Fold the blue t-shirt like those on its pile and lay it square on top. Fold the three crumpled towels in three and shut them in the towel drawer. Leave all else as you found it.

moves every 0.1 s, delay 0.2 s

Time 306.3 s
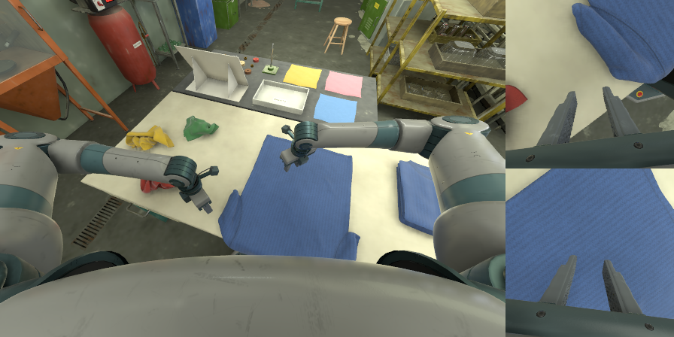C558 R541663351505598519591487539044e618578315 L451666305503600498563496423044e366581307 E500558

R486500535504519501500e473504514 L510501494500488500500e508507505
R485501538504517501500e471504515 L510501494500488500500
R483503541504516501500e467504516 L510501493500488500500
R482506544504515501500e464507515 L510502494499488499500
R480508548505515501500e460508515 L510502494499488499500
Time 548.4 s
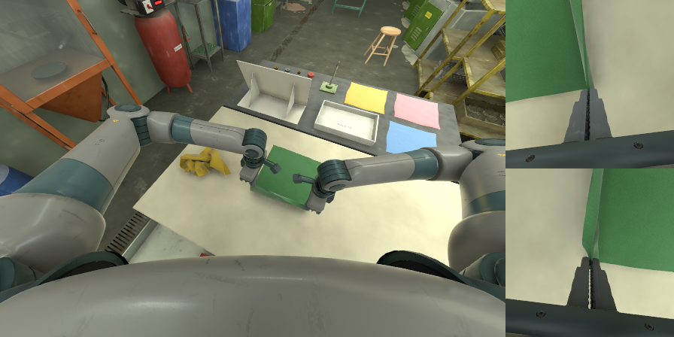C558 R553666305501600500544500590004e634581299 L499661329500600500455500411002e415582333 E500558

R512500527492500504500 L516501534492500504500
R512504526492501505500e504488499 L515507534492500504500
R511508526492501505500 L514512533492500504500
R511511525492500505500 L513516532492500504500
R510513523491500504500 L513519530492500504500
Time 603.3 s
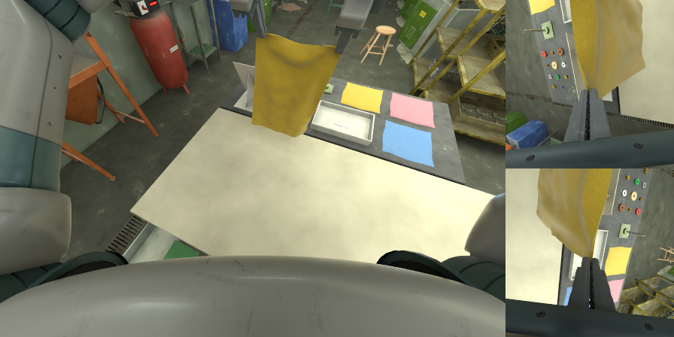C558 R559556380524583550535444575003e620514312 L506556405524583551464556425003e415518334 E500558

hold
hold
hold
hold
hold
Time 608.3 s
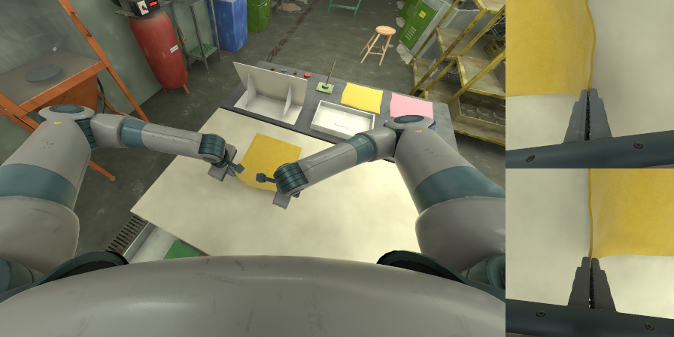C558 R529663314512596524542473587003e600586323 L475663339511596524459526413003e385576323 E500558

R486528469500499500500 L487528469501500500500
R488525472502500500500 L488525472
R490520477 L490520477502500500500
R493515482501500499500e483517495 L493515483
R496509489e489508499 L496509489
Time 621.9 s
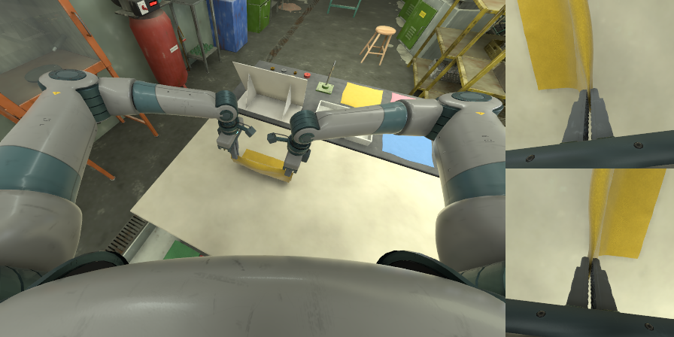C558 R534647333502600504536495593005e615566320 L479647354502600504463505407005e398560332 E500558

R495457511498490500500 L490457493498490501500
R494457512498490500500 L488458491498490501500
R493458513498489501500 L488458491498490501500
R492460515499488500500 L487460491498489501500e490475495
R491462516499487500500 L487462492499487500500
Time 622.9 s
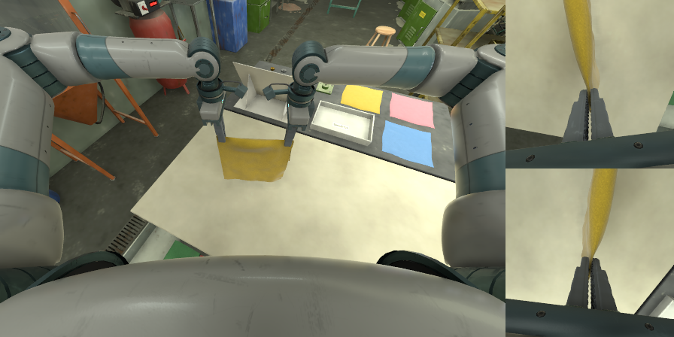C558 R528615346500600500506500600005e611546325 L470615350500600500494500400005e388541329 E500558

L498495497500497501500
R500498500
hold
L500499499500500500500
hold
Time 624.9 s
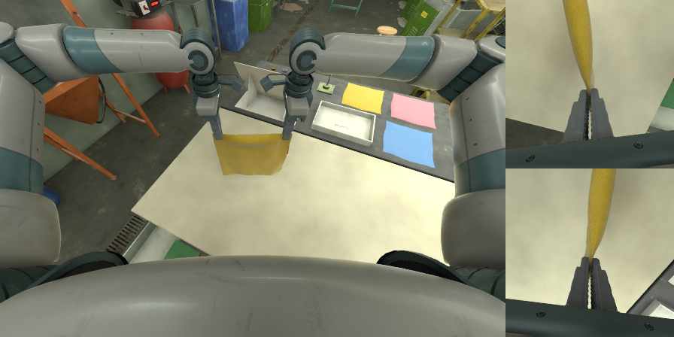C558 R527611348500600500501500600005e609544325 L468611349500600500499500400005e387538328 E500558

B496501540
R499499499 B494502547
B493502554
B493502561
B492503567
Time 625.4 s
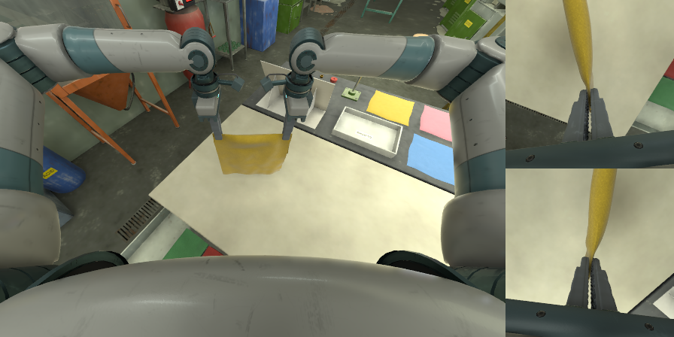C558 R527611348500600500500500600005e611544324 L468611349500600500499500400005e388538329 E500558

B492503572
B491503576
B491503580
B490503582
B490502583
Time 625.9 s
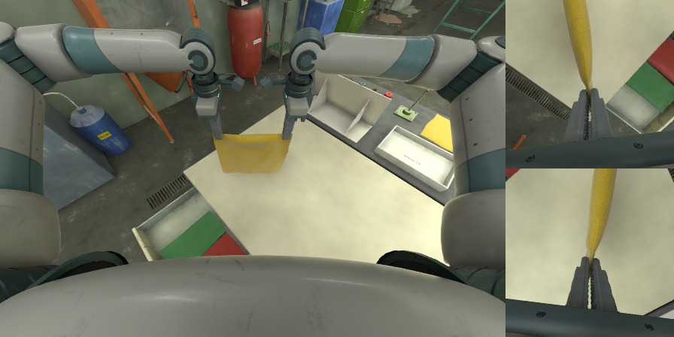C558 R527611348500600500500500600005e612544323 L468611349500600500499500400005e390538331 E500558

B490503583
B491503582
B491503580
B491502578
B491502574
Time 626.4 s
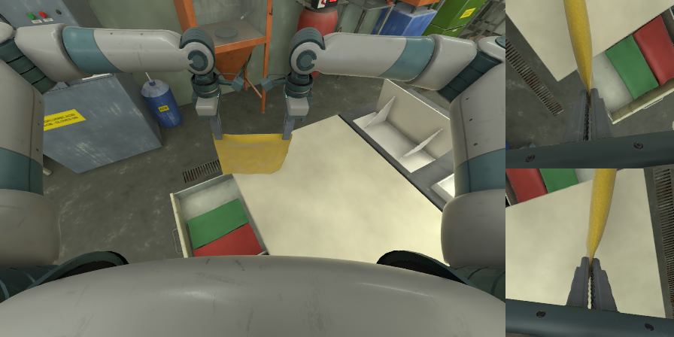C558 R527611348500600500500500600005e612544323 L468611349500600500499500400005e390538331 E500558

B491503569
B492503564
B493502558
B494501551
B495502543
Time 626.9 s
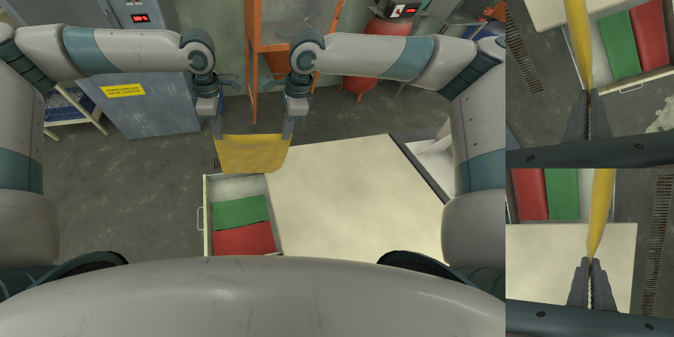C558 R527611348500600500500500600005e611544324 L468611349500600500499500400005e389538330 E500558

B496502536
B497501527
B498500518
B499500509
hold
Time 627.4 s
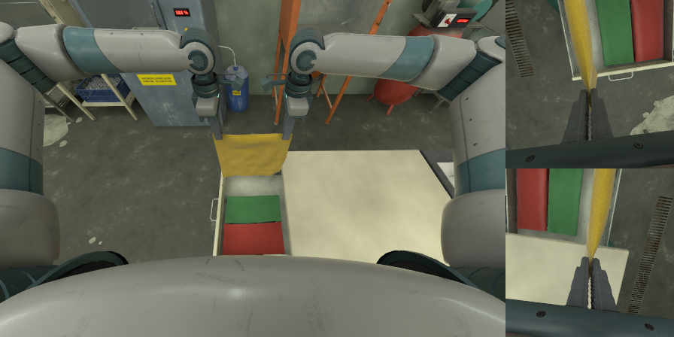C558 R527611348500600500500500600005e610544326 L468611349500600500499500400005e387538328 E500558

hold
hold
hold
hold
hold
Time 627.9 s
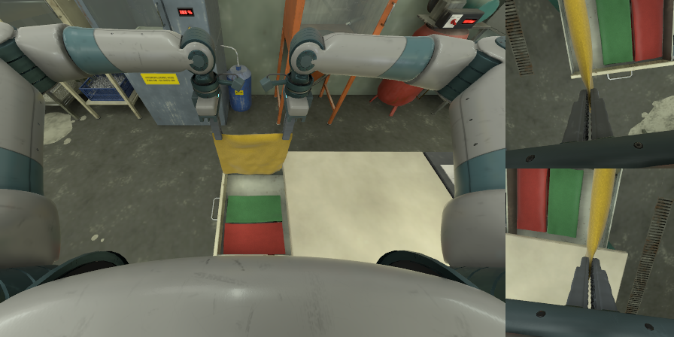C558 R527611348500600500500500600005e608544326 L468611349500600500499500400005e386538327 E500558

hold
hold
hold
hold
hold
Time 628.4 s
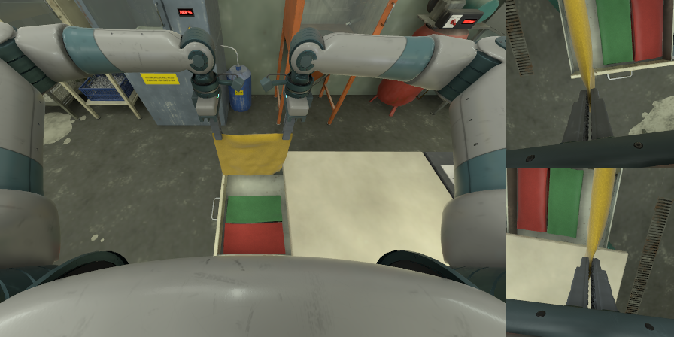C558 R527611348500600500500500600005e609544326 L468611349500600500499500400005e386538327 E500558

hold
hold
R502502502 L502502503
R503505505 L503505507
R505510510500500500500 L505510512
R506514512 L507514515
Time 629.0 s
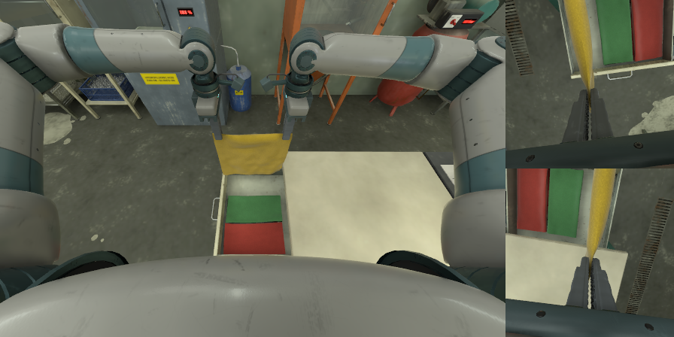C558 R527611349500600500500500600005e609544326 L468612349500600500499500400005e386538327 E500558

R507518513501501500500 L507518517
R506521514 L505521517501501500500
R504524512 L503524515
R502526511 L502526512
R500528509 L500528511
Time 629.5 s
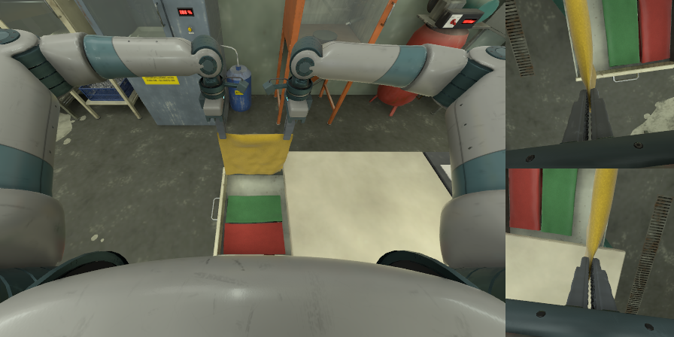C558 R529618354500600500501500600005e609548326 L471618355500600500499500400005e390542330 E500558

R500529508 L500529510
R500530508 L499530509
R500530508 L500530508e505516502
R500531507502500500500e493516502 L500530508502499500500
R499530507 L500530507
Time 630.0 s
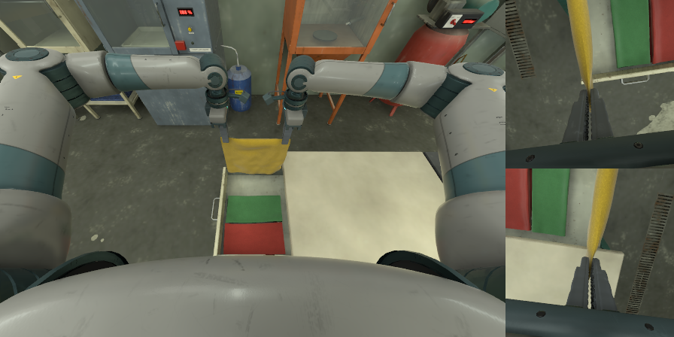C558 R530630358500600500501500600005e608555326 L471630361500600500498500400005e393550331 E500558

R500528506503500500500 L500528506503500500500
R500524506 L500525506
R500520504 L500520504
R500515503502499500500 L499515503502499500500
hold
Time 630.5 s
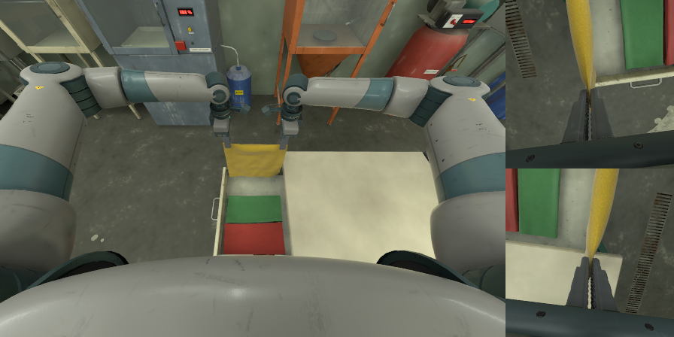C558 R530643362500600502502498600005e607562326 L471643364500600502498502400005e394556331 E500558

hold
L500500499
R500499498500500500500
hold
hold
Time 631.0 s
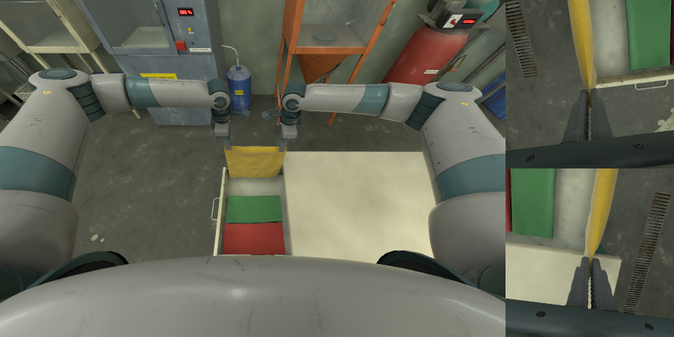C558 R530647363500600504501496600005e606564326 L471647365500600504499504400005e395559331 E500558

hold
hold
R499498499
hold
hold
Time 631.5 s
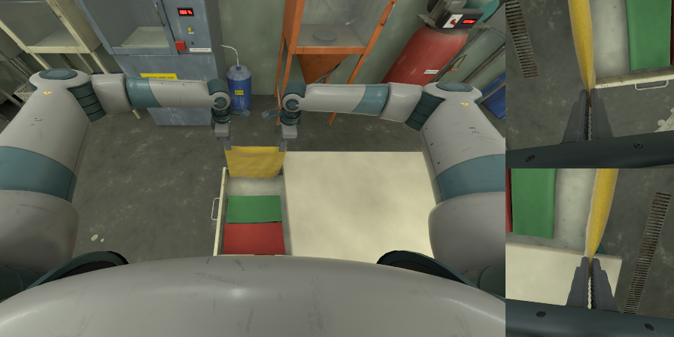C558 R530647363500600503501497600005e606564326 L471647365500600504499504400005e395559331 E500558

hold
hold
hold
hold
hold
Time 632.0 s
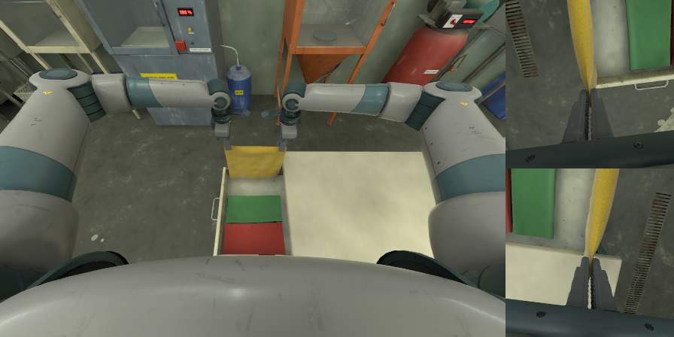C558 R529647363500600503501497600005e606564326 L471647365500600504499504400005e395559331 E500558

hold
hold
hold
hold
R500500500 L500500500
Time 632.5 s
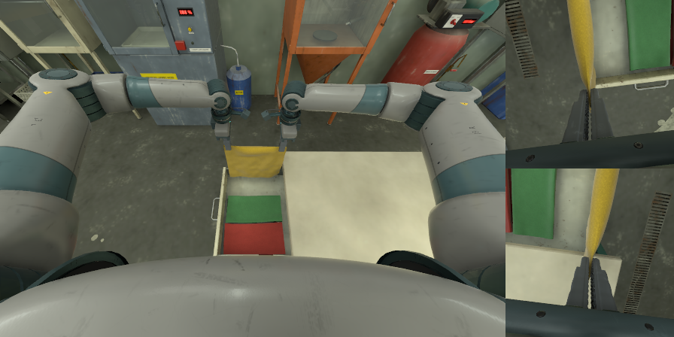C558 R529647363500600503501497600005e606564326 L471647365500600504499504400005e395559331 E500558

R500502501 L500502500
R499504503501500500500 L500504502501500500500
R499505504 L500505502
R500505504502500500500 L500505503
R500505504 L500505503501500500500
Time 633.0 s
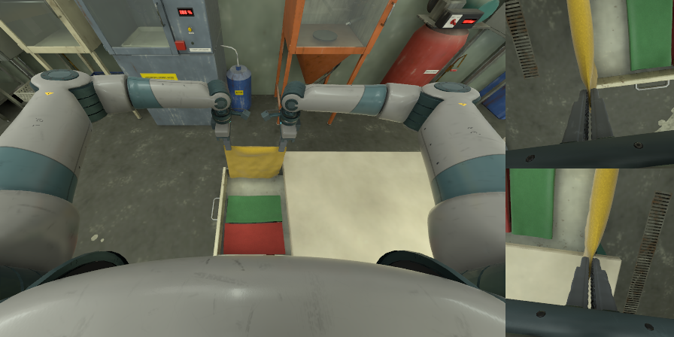C558 R529648363500600504502496600005e606564326 L471648366500600504499504400005e395559331 E500558

R500504503 L500504503
R500504502 L500504501502500500500
R500505497502499500500 L500504497
R499506492 L500506492502500499500
R499508486504500500500 L500509486503500499500
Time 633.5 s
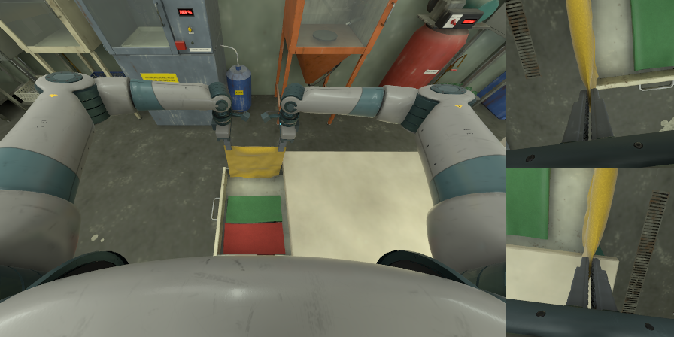C558 R529650365500600505502495600005e605566326 L471650367500600505499505400005e396561331 E500558

R500511481505500500500 L500511481505500500500
R500513477505500500500 L499513477506500500500
R500515475505500500500 L499515475506500500500
R500517475504500500500 L500517474
R499519475504500500500e503512495 L500519474503500500500e498513497
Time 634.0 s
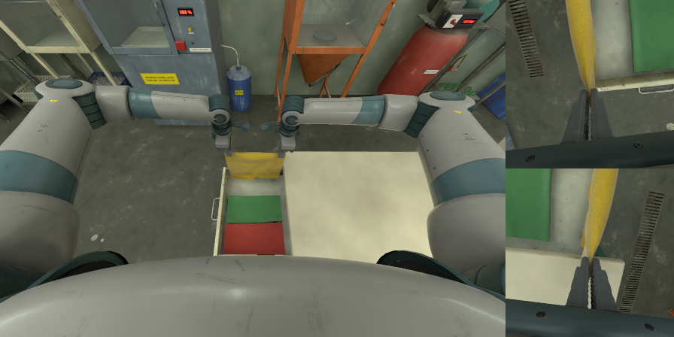C558 R529655359500599511502489599005e607569324 L471655361500599511499511401005e393564330 E500558

R500520476504500500500 L500520475503500500500e499513497
R500521476 L500521475504500500500
R500522476503500500500 L500522475
R500521476 L499522475502500500500
R500521476 L499521475
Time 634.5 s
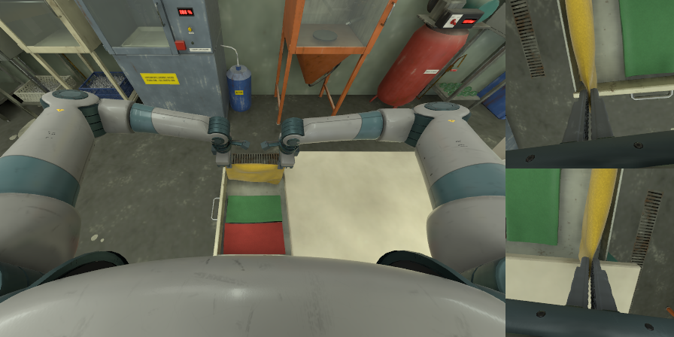C558 R529663349500599516502484599005e609574322 L471663351500599516498516401005e391569328 E500558

R500521476 L499521475
R500523477 L500522476
R500523478 L500523477
R500522480498500500500 L500523480498500500500
R500521483496500500500 L500521483496500500500
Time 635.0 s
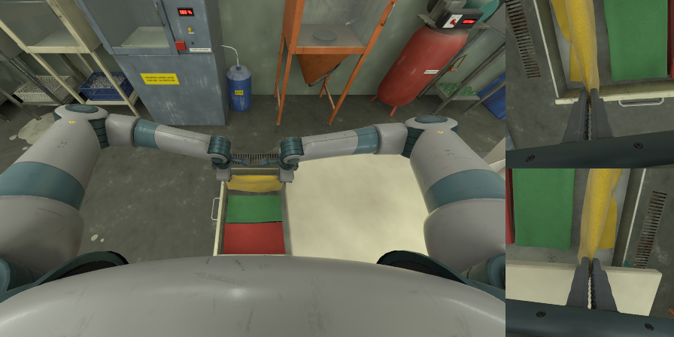C558 R529673340500599517502483598005e610582319 L471673341500599517498517401005e391577326 E500558

R500518487495500500500 L500518487495500500500
R499514491495499500500 L500514490495500500500
R499508494 L500509494
hold
R500501498 L500500498
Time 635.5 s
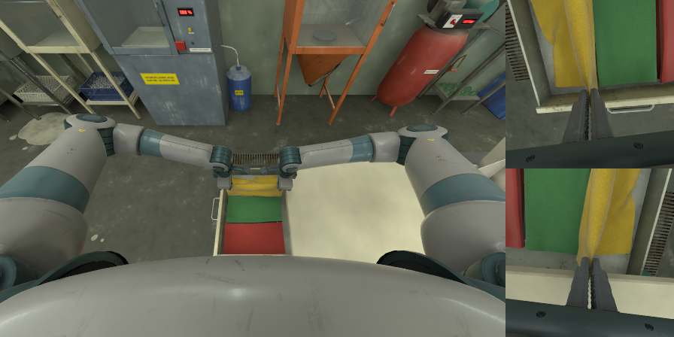C558 R529681334500599511502489599005e609587317 L471681335500599511498511401005e392583324 E500558

R500500499500500500500
R500499499
hold
hold
R500499499
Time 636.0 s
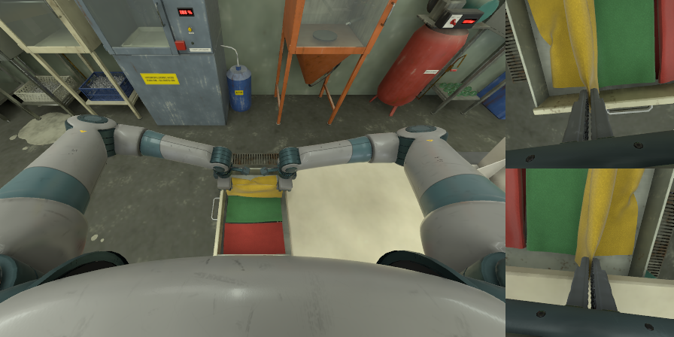C558 R529682334500599511501489599005e609588317 L471682334500599511498511401005e392584324 E500558

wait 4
R500494502 L500495502501500500500
R500489505501500500500 L500490505
R500483509502500500500 L500483509502500500500
R500479512503500500500 L500479512503500500500e499484505
R500476516 L500475515
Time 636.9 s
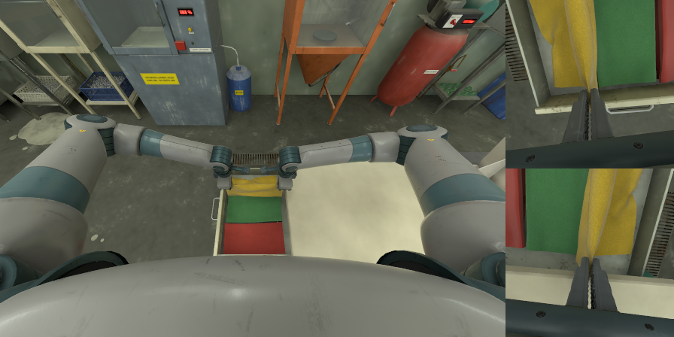C558 R529680334500599511501489599005e609587318 L471681335500599511498511401005e392583324 E500558

R500473519 L500473519
R500473521500500500500e499478509 L500473521500499500500
R500473522 L500473523499499500500
R500473523499500500500 L500473523
R500473522499500500500 L500473522499500500500
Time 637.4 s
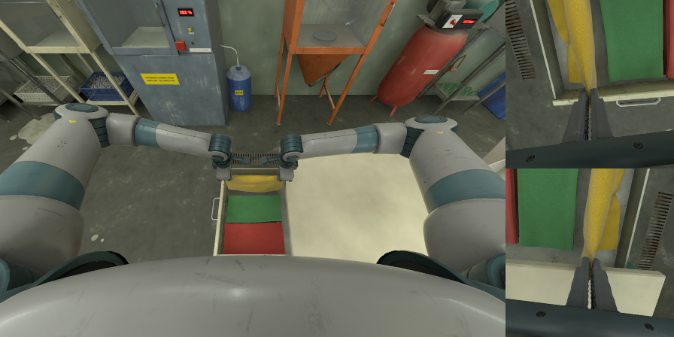C558 R529671341500599513502487599005e610581320 L471671342500599513498513401005e391576326 E500558

R500473522498500500500 L500473522498500500500
R500473522498500500500 L500473522
R500473522498500500500 L500473522498500500500
R500474522498500500500 L500473522498500500500
R500474523498500500500 L500474523498500500500
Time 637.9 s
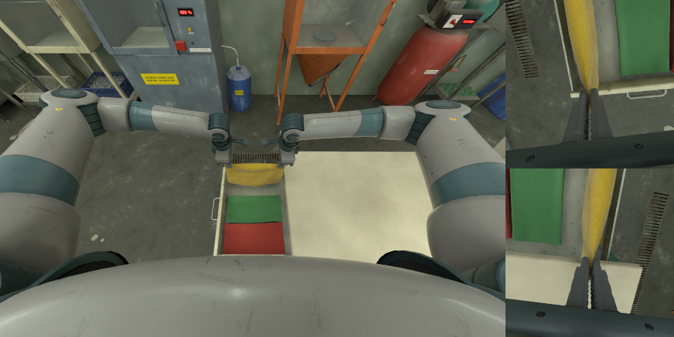C558 R529660351500599511502489599005e609572323 L471660352500599511499511401005e391568328 E500558

R500475522498500500500 L500475523498500500500e507482506
R500479522498500500500 L500479523498500500500
R500485520498500499500 L500485522498500500500
R500491517498500499500 L500491519498500500500
R500495513 L500495515
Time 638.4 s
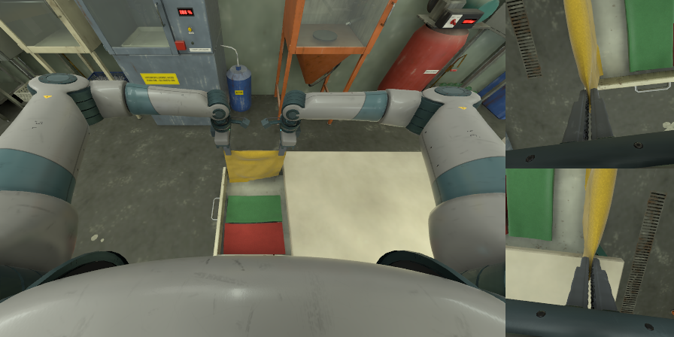C558 R529650361500600508502492600005e607566325 L471650362500600508499508400005e393560330 E500558

R500497508499500500500 L500497509499500500500
hold
hold
hold
L500499499
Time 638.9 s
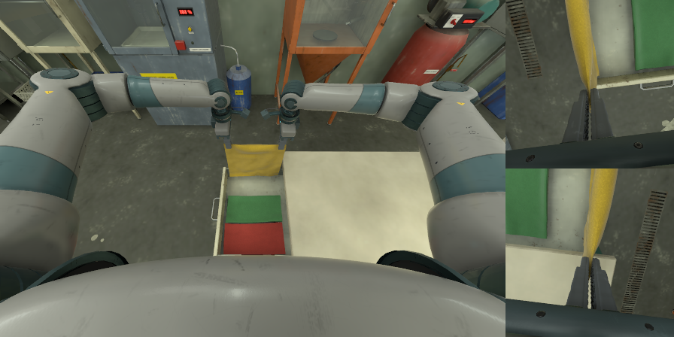C558 R529648366500600506502494600005e605564326 L471648368500600505498505400005e396559331 E500558

hold
hold
hold
hold
hold
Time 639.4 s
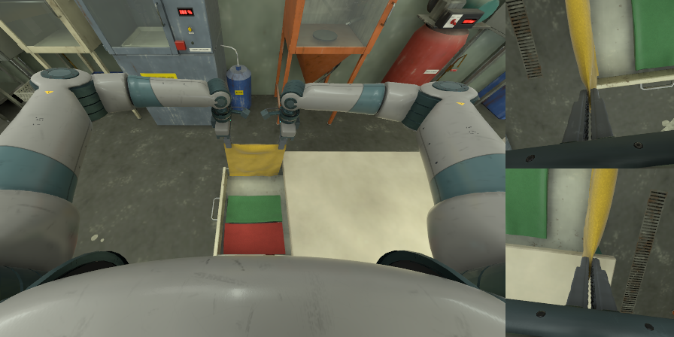C558 R529648367500600506502494600005e605564327 L471648368500600505498505400005e396559331 E500558

hold
hold
hold
hold
hold
